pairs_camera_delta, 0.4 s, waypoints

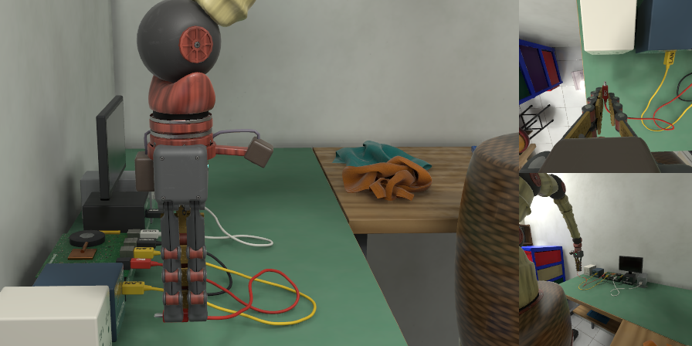R -80 138 804, 0 96 27, -6 -26 96, 10. Base. Camera 432, 0 -97 -26

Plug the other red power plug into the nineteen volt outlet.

position x=-39 y=+28 z=-7 rotation rx=-0.7 ry=+0.0 rz=+0.2 grip=-10 | base forward=+0 left=+0 turn_left=+0.0
